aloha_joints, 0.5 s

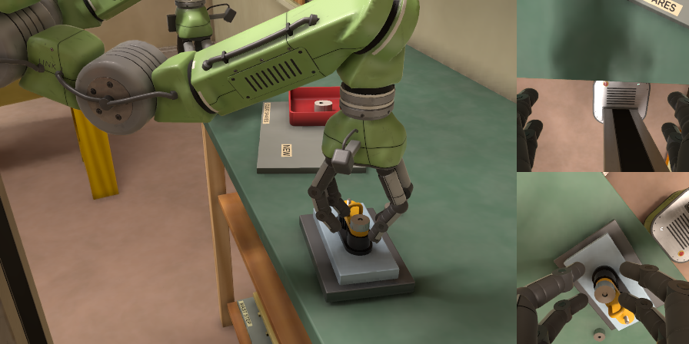R joints 32 -11 71 55 116 152 -54, 443 -425 94, 1 0 -100, -74 67 0, 34, tips 19 -25 147, 18 25 146, -18 24 147, -18 -24 147. L joints -9 -53 87 82 114 155 -148, 356 154 96, 0 0 -100, 0 -100 0, 126, tips 18 74 147, 18 -74 147, -18 -74 147, -18 74 147. Torso joints 842. Base. Camera 168 -927 491, 24 83 -50, 95 -30 -3
[-0.153, -0.932, 1.512, 1.437, 1.984, 2.711, -2.576, 1.00, 0.018, 0.074, 0.147, 0.018, -0.074, 0.147, -0.018, -0.074, 0.147, -0.018, 0.074, 0.147, 0.561, -0.186, 1.235, 0.955, 2.032, 2.657, -0.939, 0.27, 0.019, -0.025, 0.147, 0.018, 0.025, 0.146, -0.018, 0.024, 0.147, -0.018, -0.024, 0.147, 0.842, 0.000, 0.000, 0.000]

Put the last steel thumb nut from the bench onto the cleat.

[-0.153, -0.930, 1.512, 1.434, 1.984, 2.711, -2.576, 1.00, 0.018, 0.074, 0.147, 0.018, -0.074, 0.147, -0.018, -0.074, 0.147, -0.018, 0.074, 0.147, 0.387, -0.077, 1.239, 0.843, 2.016, 2.672, -1.003, 0.27, 0.019, -0.025, 0.147, 0.018, 0.025, 0.147, -0.018, 0.025, 0.147, -0.018, -0.025, 0.147, 0.842, 0.000, 0.000, 0.000]
